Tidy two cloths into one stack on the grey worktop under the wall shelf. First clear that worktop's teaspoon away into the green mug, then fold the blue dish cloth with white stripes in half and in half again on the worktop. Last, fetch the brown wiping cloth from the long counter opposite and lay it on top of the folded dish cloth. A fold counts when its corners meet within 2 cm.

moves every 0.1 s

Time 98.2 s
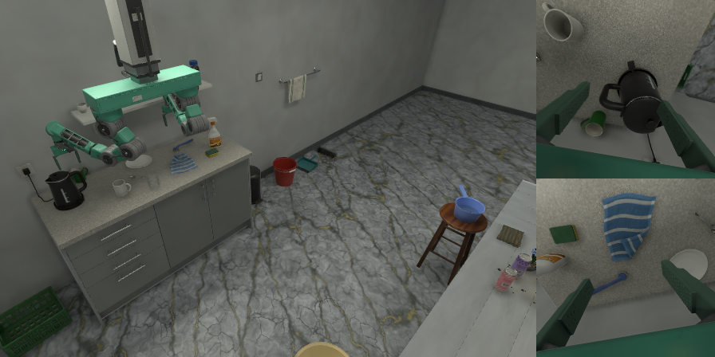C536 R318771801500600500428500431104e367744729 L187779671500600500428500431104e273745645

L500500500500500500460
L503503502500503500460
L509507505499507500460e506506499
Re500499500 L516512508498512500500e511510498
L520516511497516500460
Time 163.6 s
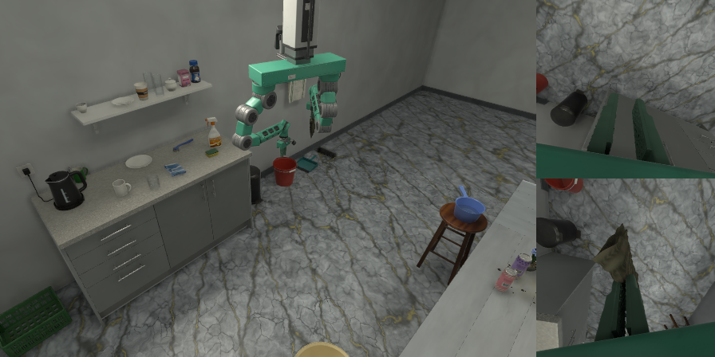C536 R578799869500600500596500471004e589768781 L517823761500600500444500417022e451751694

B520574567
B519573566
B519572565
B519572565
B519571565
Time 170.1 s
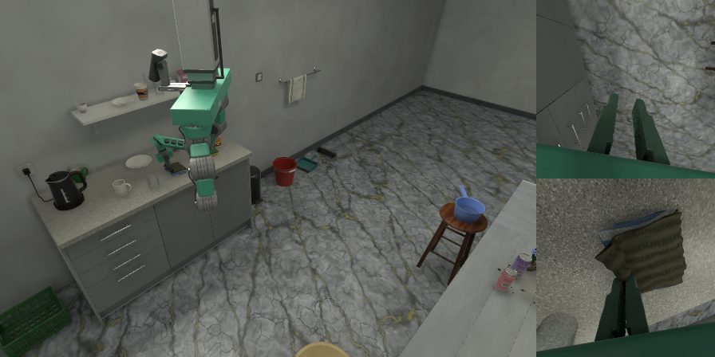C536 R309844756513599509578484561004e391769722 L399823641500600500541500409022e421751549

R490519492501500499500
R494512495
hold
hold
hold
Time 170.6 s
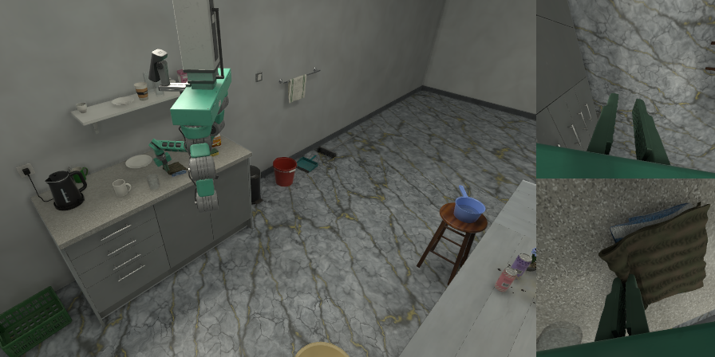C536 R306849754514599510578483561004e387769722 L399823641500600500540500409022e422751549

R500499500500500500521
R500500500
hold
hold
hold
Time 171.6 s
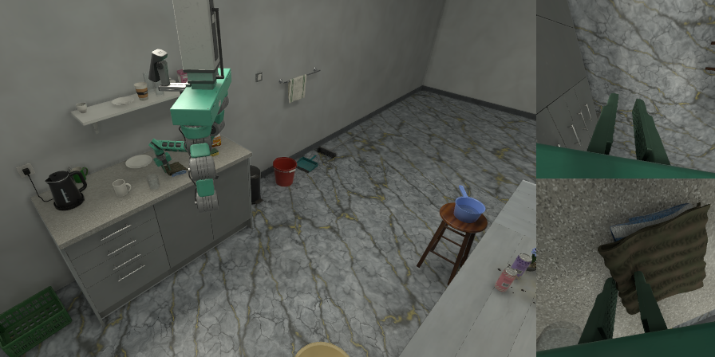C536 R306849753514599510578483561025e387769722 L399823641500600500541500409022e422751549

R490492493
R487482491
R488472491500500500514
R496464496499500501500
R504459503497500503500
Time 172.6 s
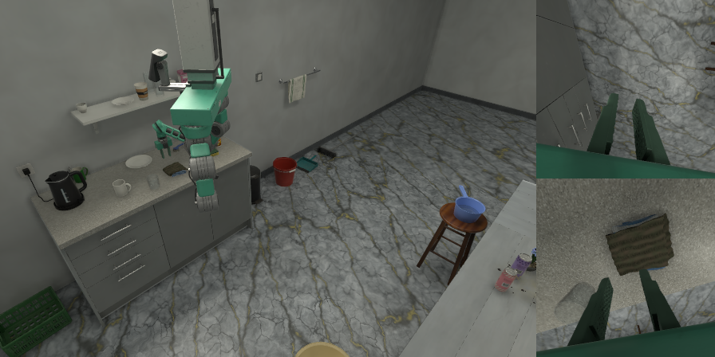C536 R309818756500600500579499562039e395769722 L399823641500600500541500409022e422751549

R504494503
hold
hold
hold
hold
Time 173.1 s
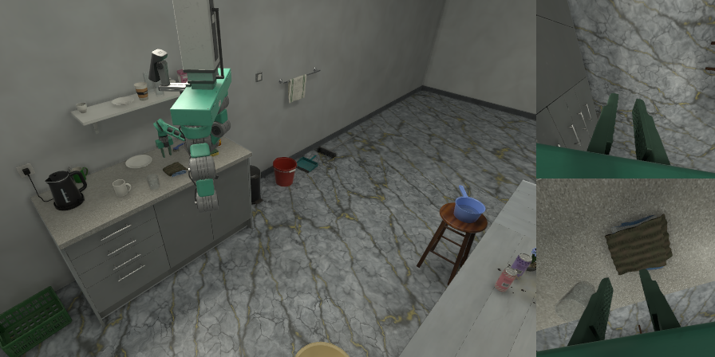C536 R309817756500600500579500562039e397769722 L399823641500600500541500409022e422751549

hold
hold
hold
hold
hold
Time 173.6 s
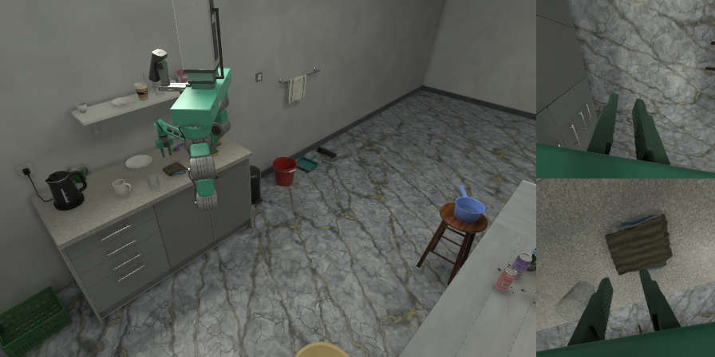C536 R309817756500600500579500562039e397769722 L399823641500600500541500409022e422751549

done
